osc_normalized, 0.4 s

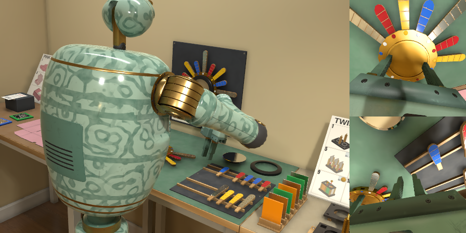R 470 -99 53, -24 11 -96, -37 -93 -1, 25. L 443 142 28, 0 0 -100, -80 60 0, 81. Base. Camera -728 -812 667, 76 56 -31, 60 -80 5

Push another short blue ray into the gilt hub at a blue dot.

[-0.071, -0.408, -0.038, -0.001, -0.013, 0.435, 0.55, 0.002, -0.002, 0.000, -0.002, 0.002, -0.184, -0.58, 0.000, 0.000, 0.000]
